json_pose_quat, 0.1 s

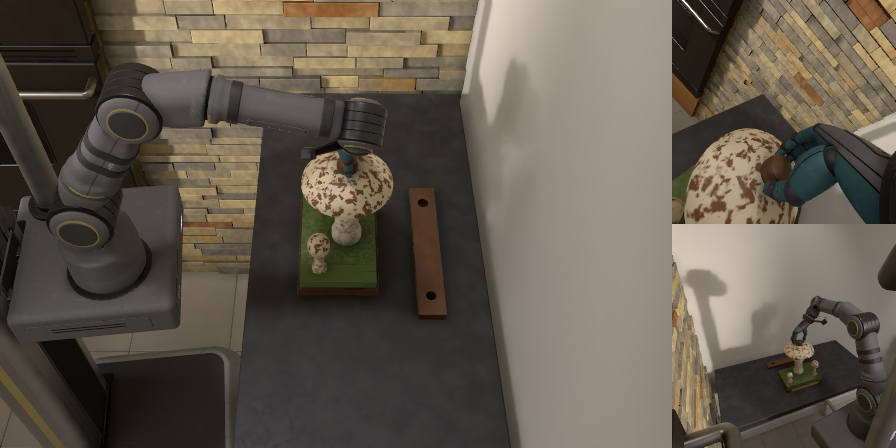R 491 44 244, 0 0 -100, 8 100 0, 28, tips 12 19 104, 20 60 105, 5 60 105. Base. Camera 383 -779 1134, 7 61 -79, 99 -11 0
{"arm": {"position": [0.491, 0.044, 0.244], "rotation": [0.000, -0.038, -0.999, 0.002], "gripper": 0.028, "thumb": [0.012, 0.019, 0.104], "index": [0.020, 0.060, 0.105], "middle": [0.005, 0.060, 0.105]}, "base": [0.000, 0.000, 0.000]}

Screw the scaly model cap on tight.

{"arm": {"position": [0.491, 0.044, 0.245], "rotation": [0.000, -0.308, -0.951, 0.002], "gripper": 0.013, "thumb": [0.016, 0.049, 0.093], "index": [0.018, 0.044, 0.101], "middle": [0.004, 0.043, 0.099]}}
